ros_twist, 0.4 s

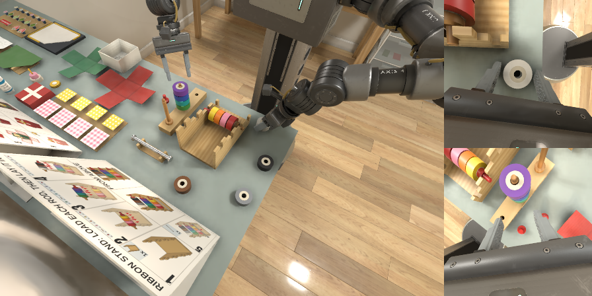R 485 -150 937, 25 36 -90, 81 -58 0, 56. L 410 158 840, -6 -45 -89, -99 13 0, 61. Camera 903 304 1437, -45 -29 -84, -58 81 3

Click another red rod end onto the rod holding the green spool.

right_twist: {linear: {x: -0.048, y: -0.047, z: -0.098}, angular: {x: 0.03, y: -0.02, z: 0.45}}
right_gripper: {position: 0.034}
left_twist: {linear: {x: 0.000, y: 0.000, z: 0.000}, angular: {x: 0.00, y: 0.00, z: 0.00}}
left_gripper: {position: 0.038}
